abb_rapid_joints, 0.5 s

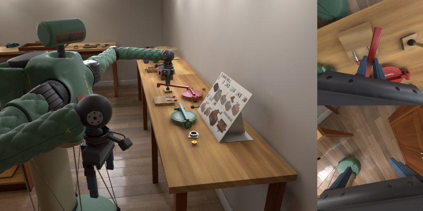R joints -56 83 77 119 97 -110 24, 495 -627 246, 0 0 -100, 0 -100 0, 110. L joints 91 97 -86 124 92 -94 12, 506 595 128, 0 1 -100, 26 97 1, 18. Torso joints 611. Base. Camera 760 -1178 717, -17 91 -39, 98 17 -1
T_ROB_R: MoveAbsJ [-55.8,82.9,77.4,119.4,97.2,-110.4,24.1], vmax, fine, tool0;
T_ROB_R: g_MoveTo 110.0;
T_ROB_L: MoveAbsJ [90.8,97.1,-86.2,123.8,92.0,-94.0,11.8], vmax, fine, tool0;
T_ROB_L: g_MoveTo 17.7;
Set_torso [611.3];
Set_base [0.0,0.0,0.0];

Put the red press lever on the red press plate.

T_ROB_R: MoveAbsJ [-55.8,82.9,77.4,119.4,97.2,-110.4,24.0], vmax, fine, tool0;
T_ROB_L: MoveAbsJ [87.8,91.5,-83.5,115.2,91.8,-94.1,59.8], vmax, fine, tool0;
T_ROB_L: g_MoveTo 0.0;
